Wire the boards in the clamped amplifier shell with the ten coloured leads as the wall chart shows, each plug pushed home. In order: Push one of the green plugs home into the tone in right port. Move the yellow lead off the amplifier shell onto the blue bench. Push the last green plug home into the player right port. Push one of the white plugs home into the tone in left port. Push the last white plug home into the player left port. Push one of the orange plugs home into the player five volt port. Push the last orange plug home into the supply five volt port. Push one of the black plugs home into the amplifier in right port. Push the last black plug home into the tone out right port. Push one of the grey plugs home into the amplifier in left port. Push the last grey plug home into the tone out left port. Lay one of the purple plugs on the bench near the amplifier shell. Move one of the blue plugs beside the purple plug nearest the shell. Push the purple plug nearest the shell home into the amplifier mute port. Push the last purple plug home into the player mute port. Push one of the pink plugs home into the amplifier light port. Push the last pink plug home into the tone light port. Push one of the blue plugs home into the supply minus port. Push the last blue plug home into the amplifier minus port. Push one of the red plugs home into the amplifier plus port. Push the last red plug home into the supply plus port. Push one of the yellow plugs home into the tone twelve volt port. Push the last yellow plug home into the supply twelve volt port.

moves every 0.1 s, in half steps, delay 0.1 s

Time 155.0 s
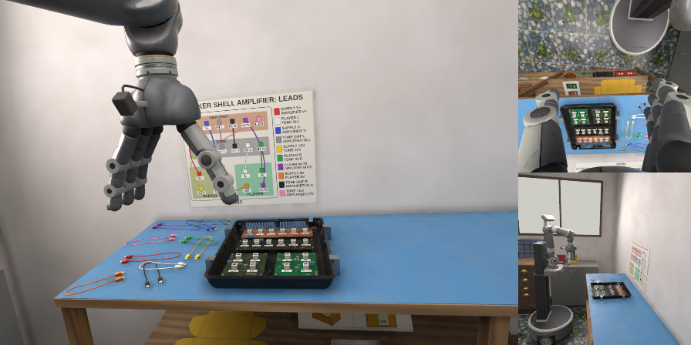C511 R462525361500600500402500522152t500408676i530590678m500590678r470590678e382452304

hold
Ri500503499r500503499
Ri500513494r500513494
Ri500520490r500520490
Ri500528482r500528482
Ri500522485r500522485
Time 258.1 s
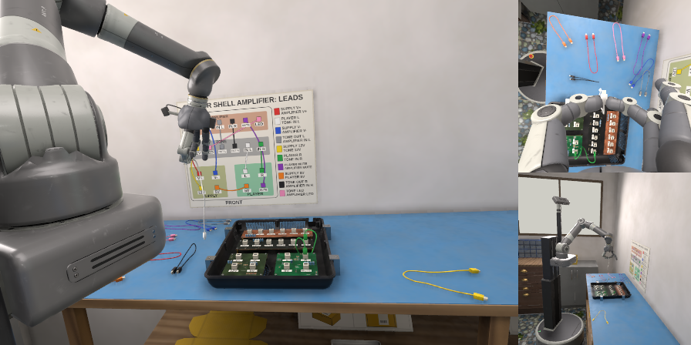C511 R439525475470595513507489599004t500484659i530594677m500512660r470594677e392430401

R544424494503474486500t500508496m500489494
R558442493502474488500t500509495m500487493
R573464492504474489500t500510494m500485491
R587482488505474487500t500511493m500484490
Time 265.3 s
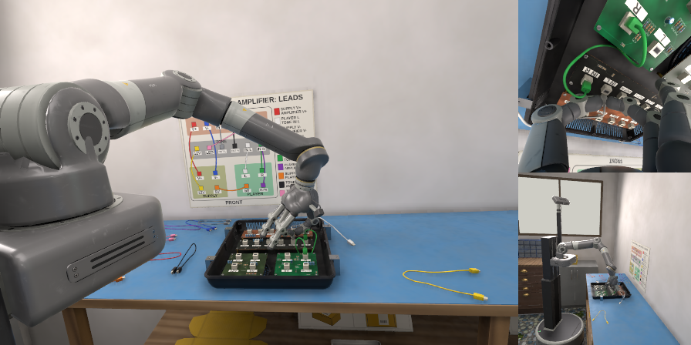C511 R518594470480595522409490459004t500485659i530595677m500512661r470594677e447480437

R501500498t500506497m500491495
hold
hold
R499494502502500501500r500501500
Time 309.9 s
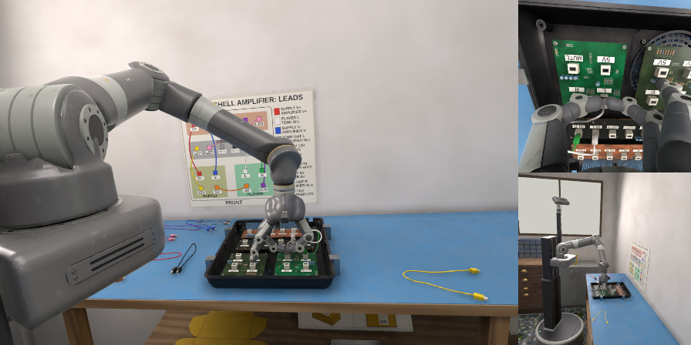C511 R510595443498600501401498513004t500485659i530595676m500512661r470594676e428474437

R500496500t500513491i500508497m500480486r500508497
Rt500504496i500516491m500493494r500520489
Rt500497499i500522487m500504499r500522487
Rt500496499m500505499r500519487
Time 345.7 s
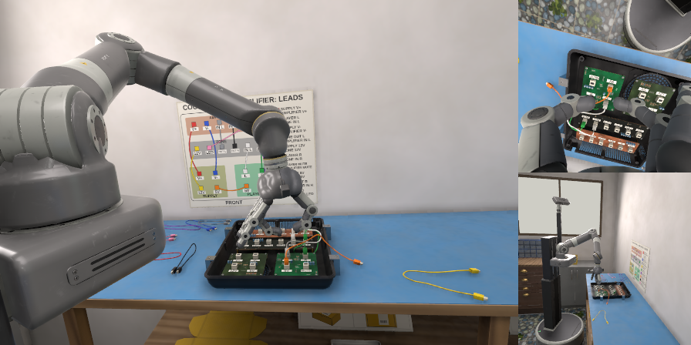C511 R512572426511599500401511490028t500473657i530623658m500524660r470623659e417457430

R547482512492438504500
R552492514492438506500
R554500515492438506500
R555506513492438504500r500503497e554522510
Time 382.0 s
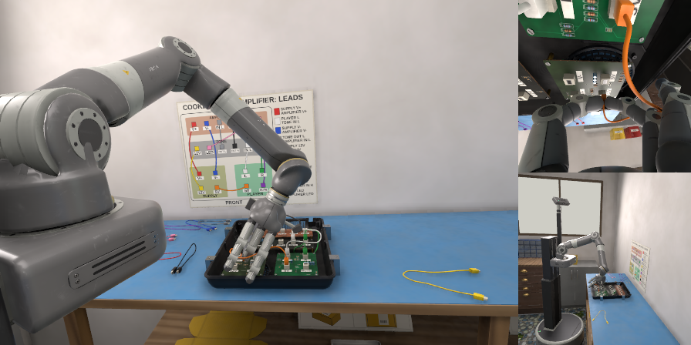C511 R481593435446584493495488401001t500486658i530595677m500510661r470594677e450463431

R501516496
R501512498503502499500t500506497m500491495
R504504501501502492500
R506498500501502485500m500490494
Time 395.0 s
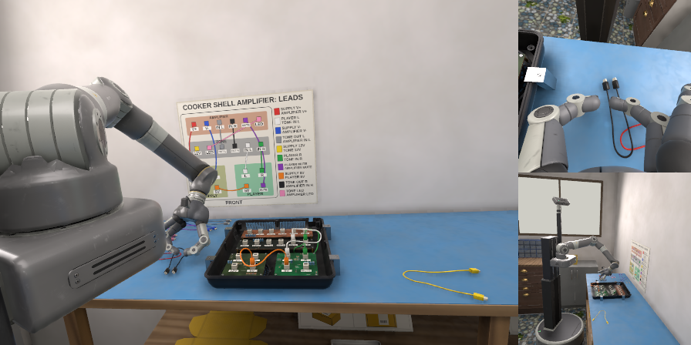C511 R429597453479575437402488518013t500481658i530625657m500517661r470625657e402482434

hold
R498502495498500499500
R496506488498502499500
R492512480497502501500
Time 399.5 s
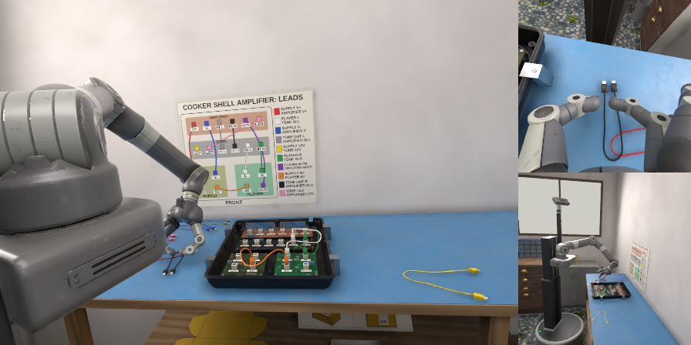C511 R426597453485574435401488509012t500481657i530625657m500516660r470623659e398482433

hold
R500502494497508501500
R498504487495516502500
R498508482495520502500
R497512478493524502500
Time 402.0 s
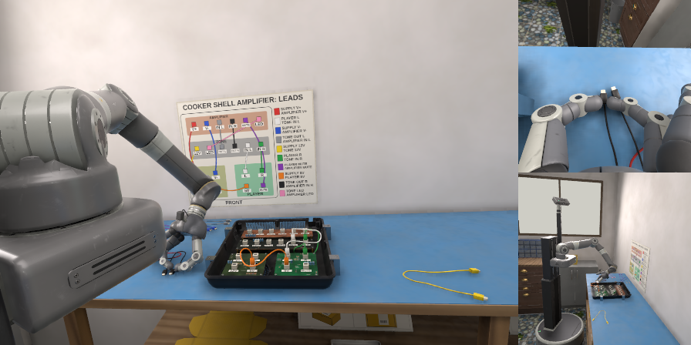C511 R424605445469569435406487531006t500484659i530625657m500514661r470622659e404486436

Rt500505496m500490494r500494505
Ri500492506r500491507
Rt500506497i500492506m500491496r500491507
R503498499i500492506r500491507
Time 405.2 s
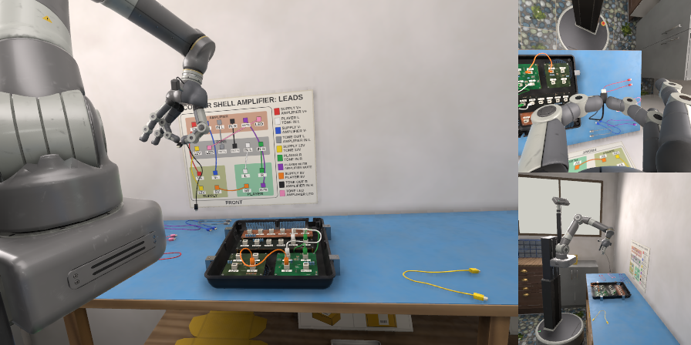C511 R442510457474595480405479521004t500485658i530595676m500512661r470595676e408418391

R625498572522500497500
R632502576525500496500
R639502576525500496500
R639502576525500496500
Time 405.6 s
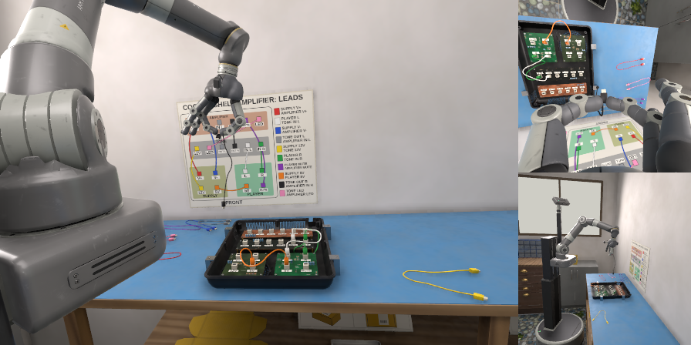C511 R469509473476597495404477517004t500485658i530595676m500512661r470595676e420425404

R640502579527500497500
R639502581529500495500
R638504578527500495500
R633504574527500497500
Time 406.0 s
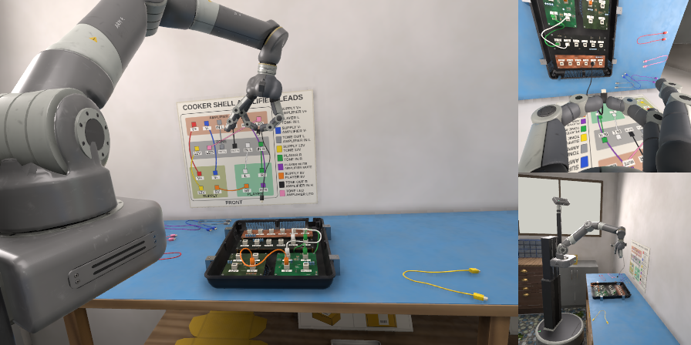C511 R500508491478597513404476512004t500485658i530595676m500512661r470595676e442436416

R629506573532500494500
R626510570535502491500
R615524566538506488500
R606542561541508485500
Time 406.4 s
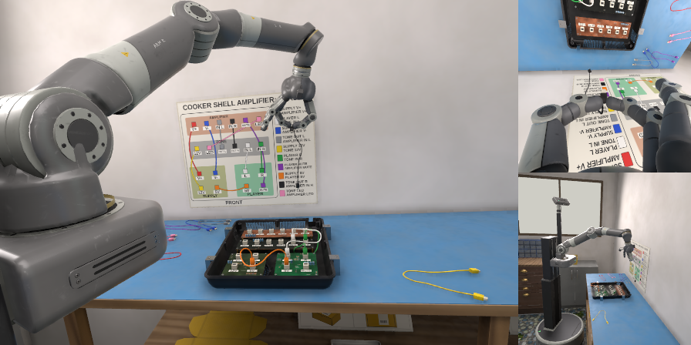C511 R528509507482593532403478507004t500485658i530595676m500512661r470595676e467452419

R593562554538508484500
R582580546532506486500
R567598538527506488500
R555610532522506491500
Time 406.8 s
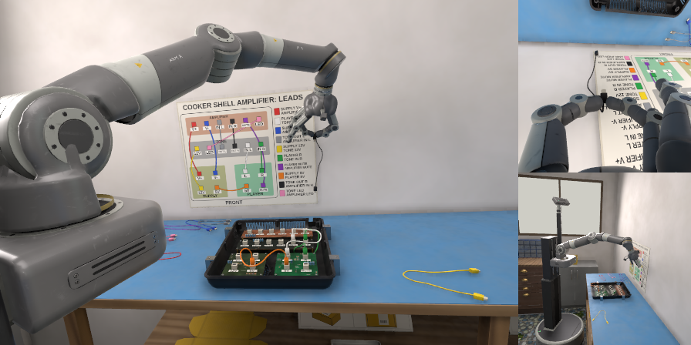C511 R549522519492583555401486506004t500485658i530595676m500512661r470595676e477463420

R536614523515504493500
R524614515511504493500
R509614505505502498500e497556514
R493612495500498500500e499556515
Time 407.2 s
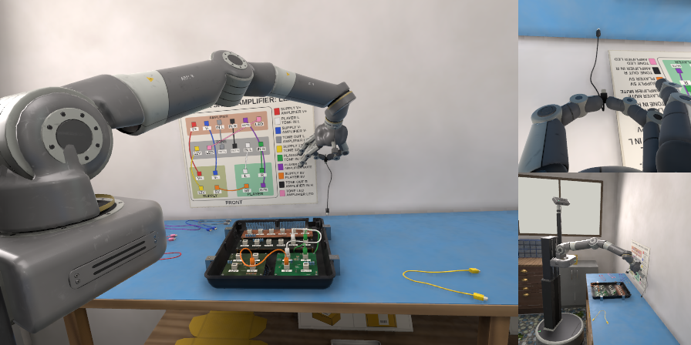C511 R558545524497576565401490508004t500485658i530595676m500512661r470595676e481477422

R482610491497496503500t500510494m500484491r500499501
R473606486494496506500t500507496i500499501m500489494r500498501
R469598481491494507500t500505496m500491495
R464586477491492507500r500499500
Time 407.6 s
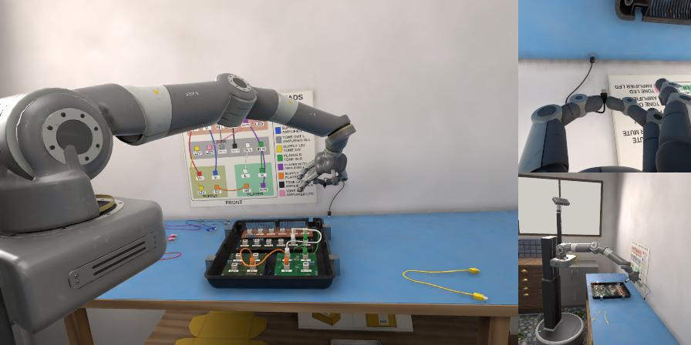C511 R555570523494578563401488506004t500485658i530595676m500512661r470594676e481489425

R458568475490492511500
R450548472489490513500t500506497r500501500
R444526467490492509500t500507496i500501499m500490494
R437510463t500506497m500490495r500501500
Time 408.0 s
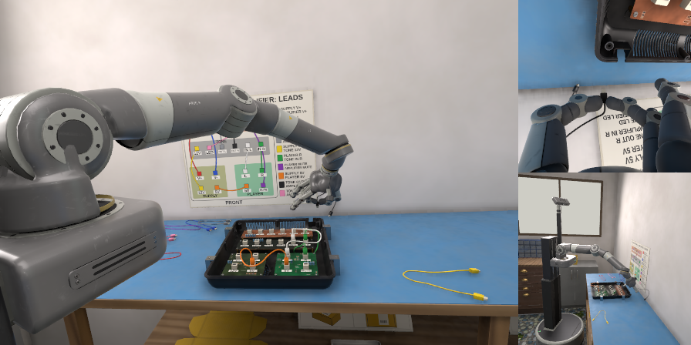C511 R545585517484581556402480500005t500484658i530594677m500512661r470594676e481494425

R427498460499498502500t500508495m500488493
R422494456t500509495m500486492
R425494455t500510494m500485491
R425496455t500511494m500483490e437448512
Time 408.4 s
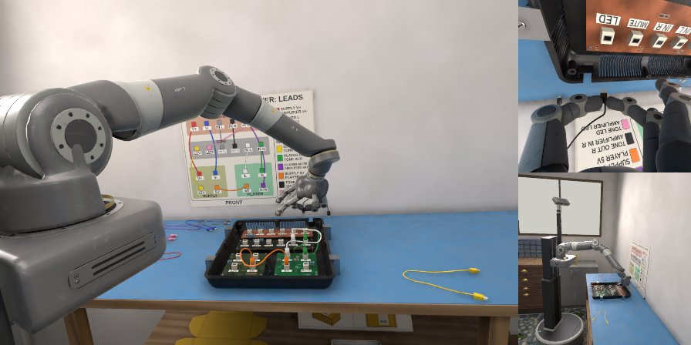C511 R530586508482581555402479499004t500485658i530595676m500512661r470594676e468479430

R431502461t500511493m500482489
R444508467
R460516475i500499500m500483490
R474520484t500508495i500499501m500488493r500499500
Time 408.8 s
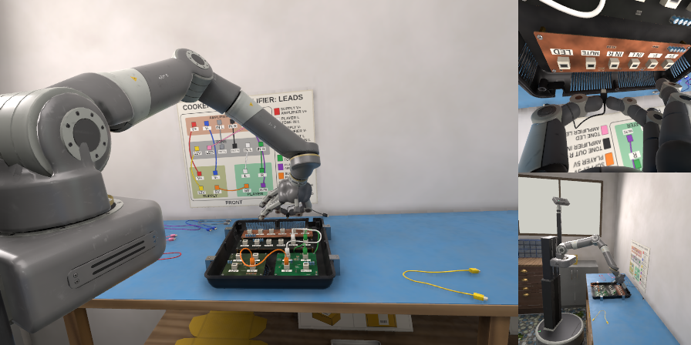C511 R515587499482582555402479499004t500485658i530595676m500512661r470594676e456470432

R486520493t500506496m500491495
R492518497
R499512497r500501500
Rt500506497
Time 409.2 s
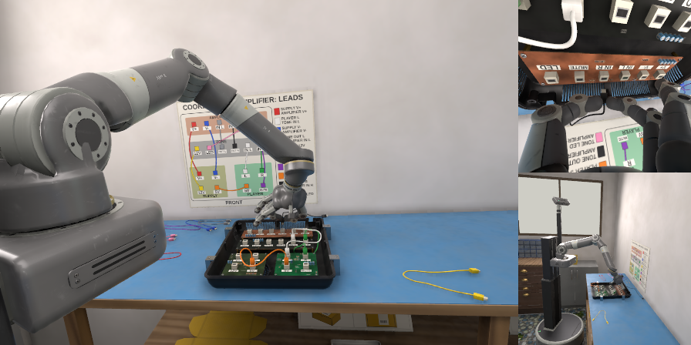C511 R511591497481582554402478499004t500485658i530594677m500512661r470593677e454470432

R500500500
hold
hold
hold
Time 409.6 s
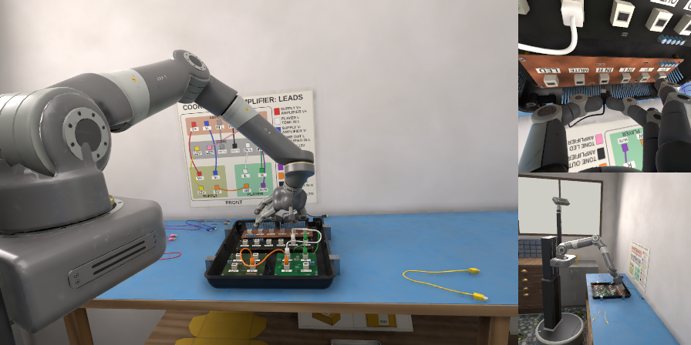C511 R511592496481582554402478499004t500485659i530594677m500512661r470595676e454471433

hold
R497506501499502496500
R497512503498504493500
R497514501t500506496i500501499
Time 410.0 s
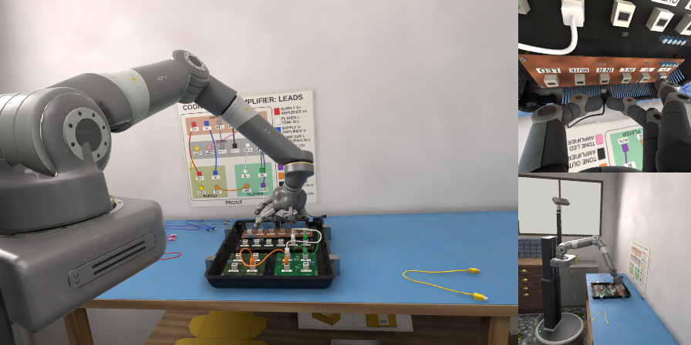C511 R511592497482582554402479499004t500485659i530594677m500512661r470595677e453471433

R499512497499502497500
R500506494492502497500
R499498491485502499500
R498494493482502498500
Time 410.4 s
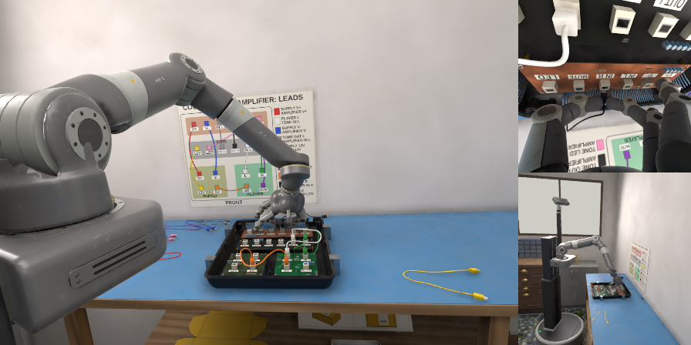C511 R511595496486584552402482502004t500485658i530594676m500512661r470595677e451472434

R500496494480502497500
R498496493482502498500
R498496493482502498500
R498498493480502497500
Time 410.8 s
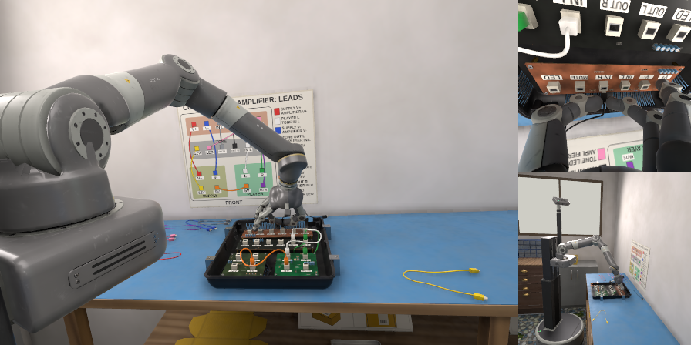C511 R511594494488591540401484506004t500485658i530595676m500512661r470595677e446472435

R498498493482500498500
R499498496489500500500
hold
hold
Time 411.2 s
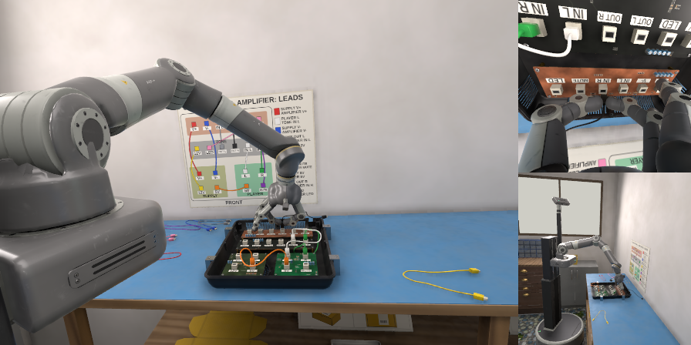C511 R510594493489595530401486508004t500485658i530595676m500512661r470595677e444474436

hold
hold
R499496502507500498500
R499490502511500498500
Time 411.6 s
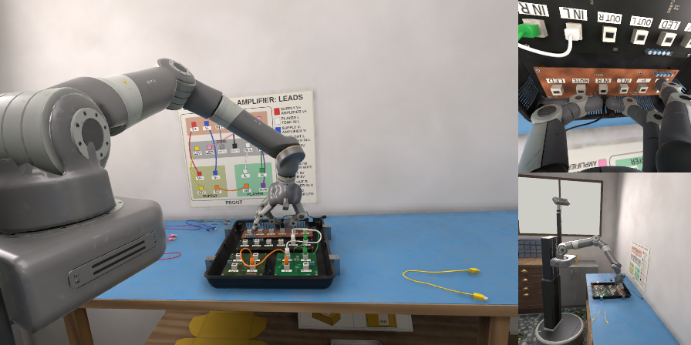C511 R510594493489595529401486508004t500485658i530595676m500512661r470595677e444474436

R499482497508502494500
R498482493503502492500
R498490489499502491500
R497496484499502491500
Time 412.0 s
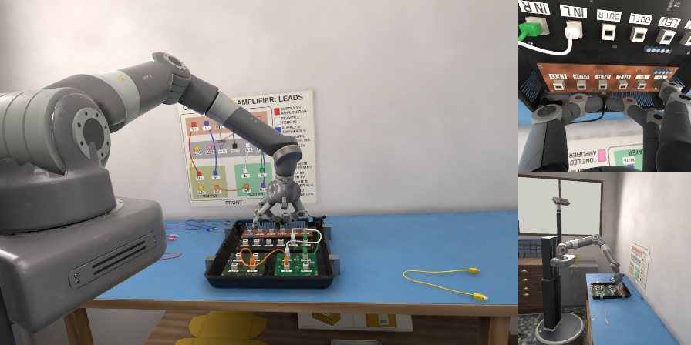C511 R510591493492594534401488508004t500485658i530595676m500512661r470595677e441470435

hold
R499500496
hold
hold
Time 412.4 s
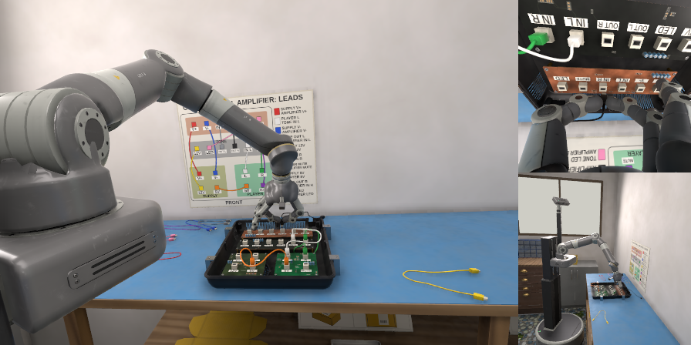C511 R510590490497594534401493509004t500485658i530595676m500512661r470595677e438469435

hold
hold
hold
hold
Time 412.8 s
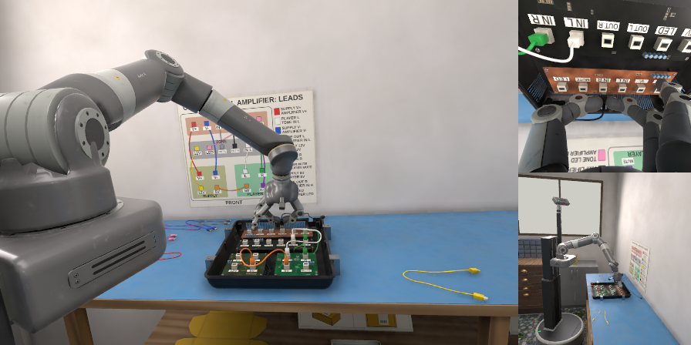C511 R510590490496594534401493509004t500485658i530595676m500512661r470595677e438469435

hold
hold
hold
hold
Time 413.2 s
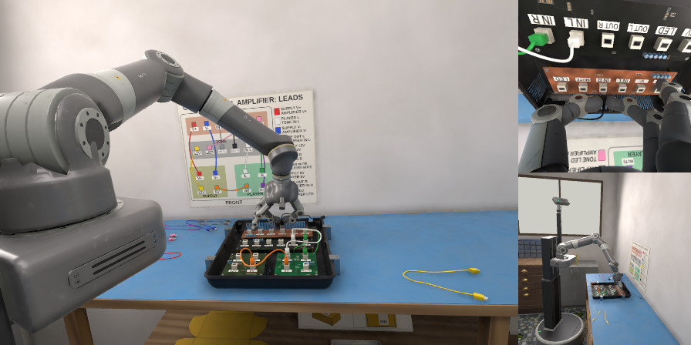C511 R510590490496594534401493509004t500485658i530595676m500512661r470595677e438469435

hold
R500504500501502498500
R502508501499502497500
R500510500
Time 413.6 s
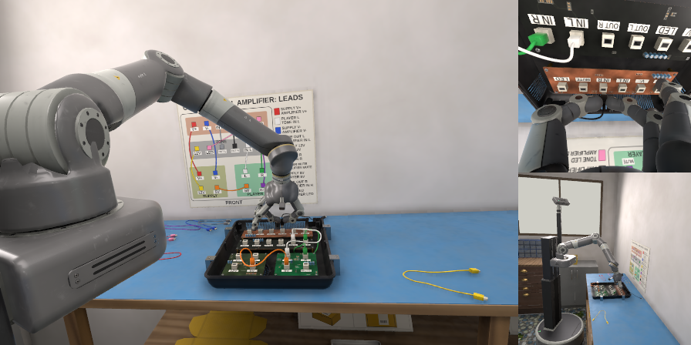C511 R510591490497594534401493510004t500485658i530595676m500512661r470595677e437469435

R500508500
R501506498
R500506500
R500506500
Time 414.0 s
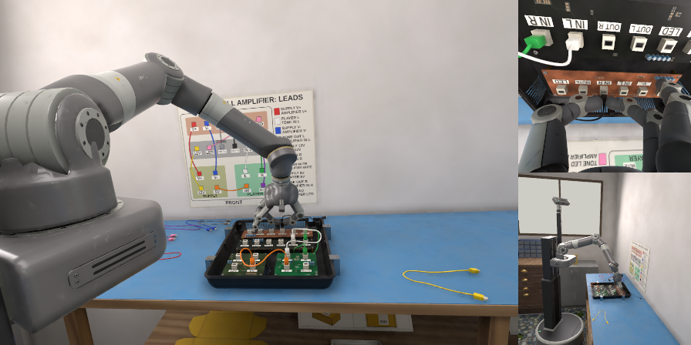C511 R510592490498594533401494510004t500485658i530595676m500512661r470595677e437470435

R500506500
Rt500507496m500489494
Rt500508495m500487493
Rt500509494m500485492
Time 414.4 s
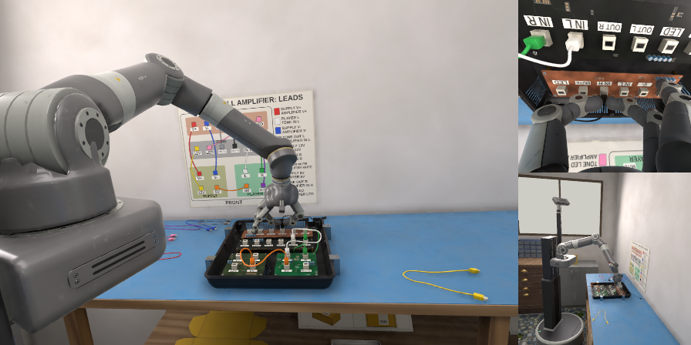C511 R510593490498594534401494510004t500485658i530595676m500512661r470595677e437471435

Rt500510494m500484491
Rt500511493m500482490
hold
hold
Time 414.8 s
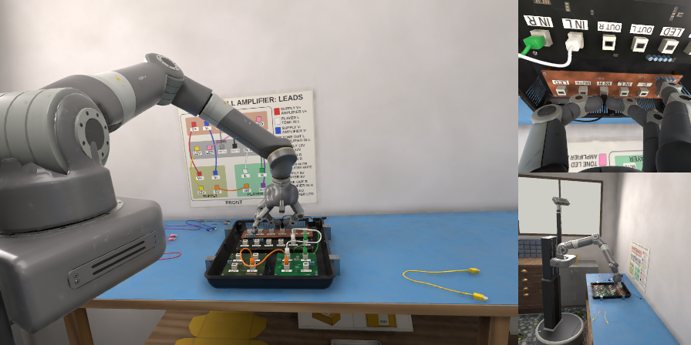C511 R510593490498594534401494510004t500485658i530595676m500512661r470595677e437471435

hold
hold
hold
hold
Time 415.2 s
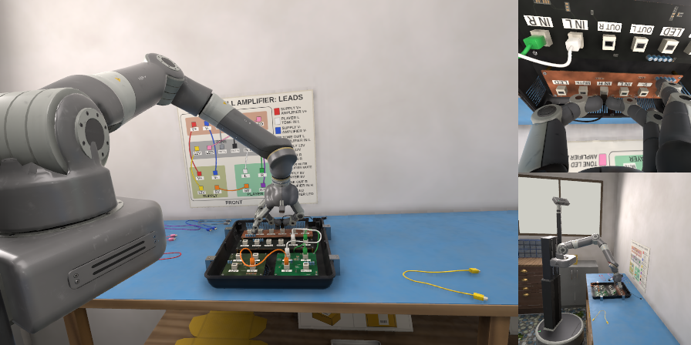C511 R510593490498594534401494510004t500485658i530595676m500512661r470595677e437471435

hold
hold
hold
hold
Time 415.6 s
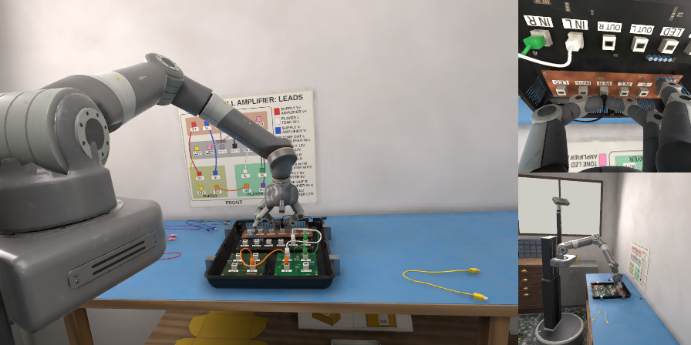C511 R510593490498594534401494510004t500485658i530595676m500512661r470595677e437471435

hold
hold
R499504502485500501500
R499504504470500502500
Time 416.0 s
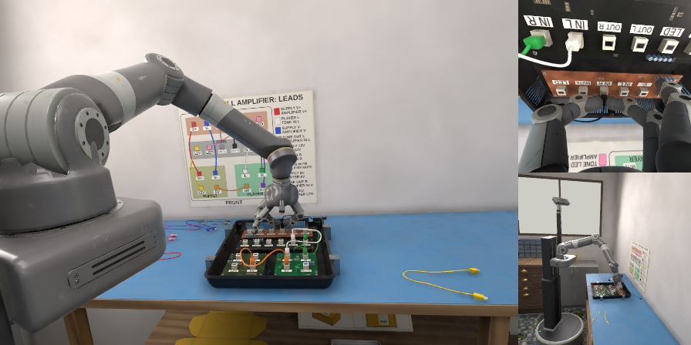C511 R510593490498594534401494510004t500485658i530595676m500512661r470595677e437471435

R499506504465500503500
R499506502465502503500
R500508500470502502500
R500508500478500501500
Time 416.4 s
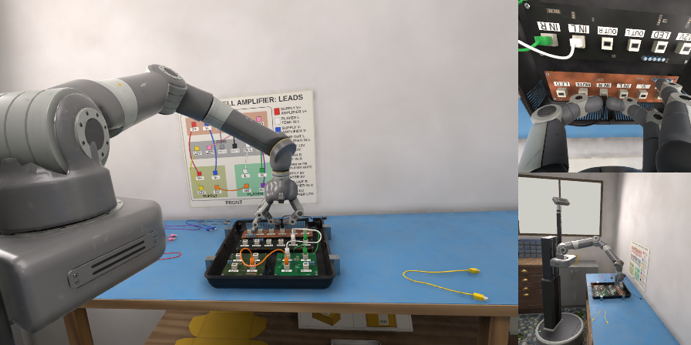C511 R510593491496599511401495512004t500485658i530595676m500512661r470595677e438478437

R501508498487500500500
hold
hold
R502512494t500513492m500479487
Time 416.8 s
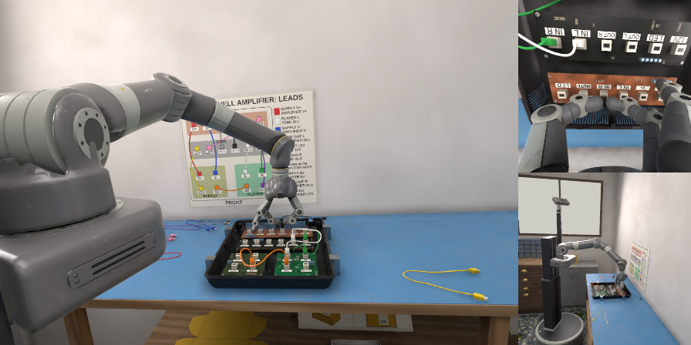C511 R510593491496600501401496513004t500485658i530595676m500513661r470595677e440482438

R505514493t500516489m500474482r500501499
R505516493t500517489m500473482
R501518496
R501520496r500499500
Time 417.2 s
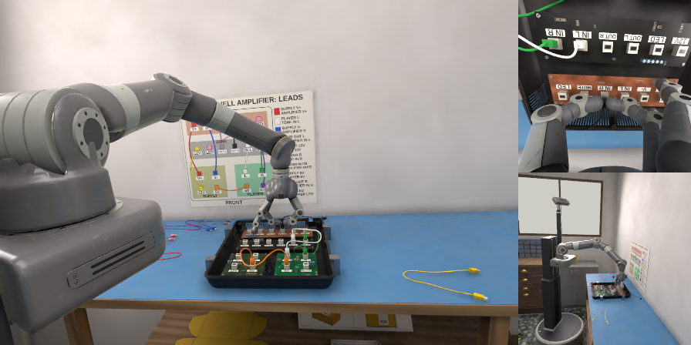C511 R510593490496600501401496512004t500485658i530595676m500513660r470595676e440482438

R501522498
hold
R501516498
hold
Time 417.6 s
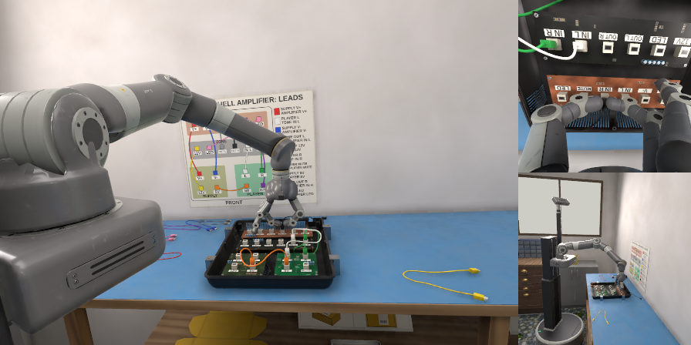C511 R510594490496600501401496512004t500485658i530595676m500513660r470594676e441482438

hold
R501506498t500509495m500485492
R500498500t500500499m500499500
R500498500500500500500t500498500m500501500
R500496500t500497500m500503500
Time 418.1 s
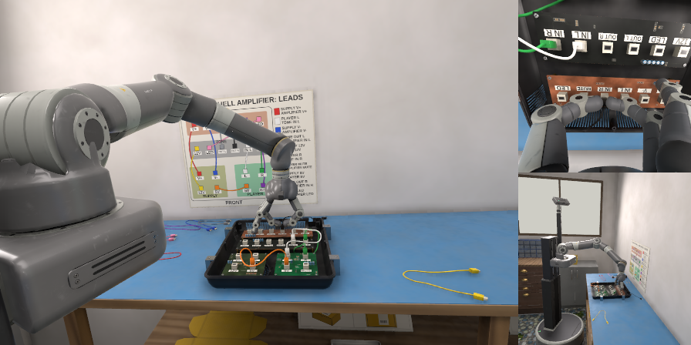C511 R510594490496600500401496513004t500485658i530595676m500512661r470594676e440482438

R501494498t500496500m500504500
R501488498i500509496m500504500r500509496
R500476494i500519490r500520490
R499460491499500496500i500520489r500518490
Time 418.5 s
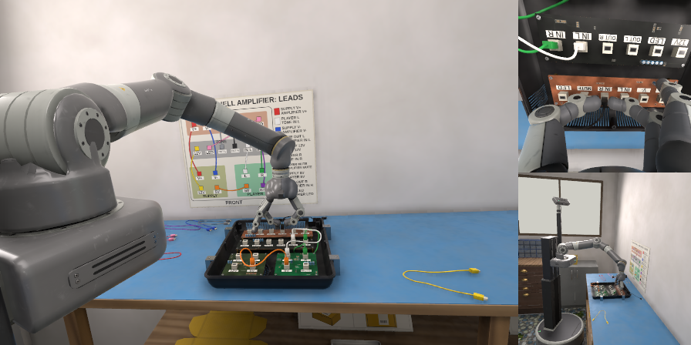C511 R510593490496600501401496513010t500482658i530595676m500515661r470594676e440481438

R498444489495500490500i500516489r500516489
R496432492489498488500i500511491r500513490
R501428496478494490500i500505496r500511491
R507430505468490493500i500508493r500507494
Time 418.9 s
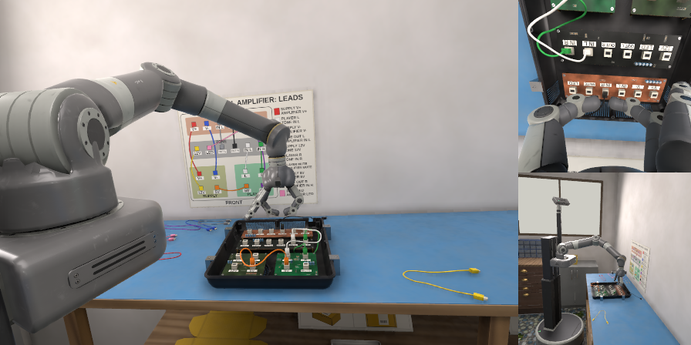C511 R510581488502600497401503512013t500481658i530616665m500517661r470617663e434474437

R509440510463484496500i500508493r500504497
R512450513462478499500i500505496
R514456514466470499500i500505496
R515458512472458496500i500504496
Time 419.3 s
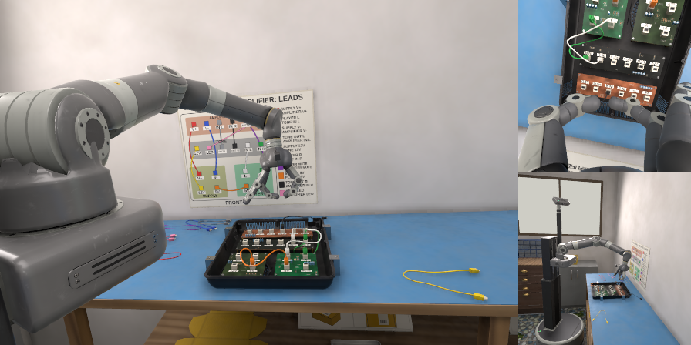C511 R511568489507597477400508501013t500481658i530620661m500517661r470625657e441478437

R512458513475448491500
R514462515477442488500i500502498
R518474521477438488500
R524484523476438489500
